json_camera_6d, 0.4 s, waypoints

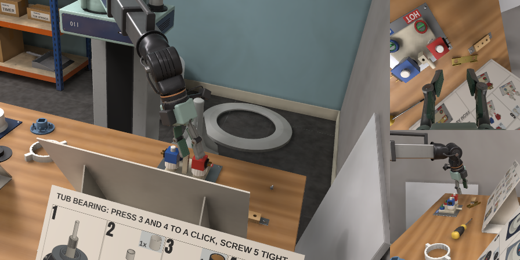R -9 54 1132, 28 91 30, 66 4 -75, 46. Base. Camera 752, 8 -85 -51
{"arm": {"position": [-0.009, 0.054, 1.132], "rotation": [0.699, -0.404, 0.590, 0.659, 0.044, -0.751], "gripper": 0.046}, "base": [0.000, 0.000, 0.000]}

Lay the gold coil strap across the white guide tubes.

{"arm": {"position": [0.009, 0.069, 1.110], "rotation": [0.971, -0.195, -0.138, -0.076, 0.297, -0.952], "gripper": 0.046}, "base": [0.000, 0.000, 0.000]}
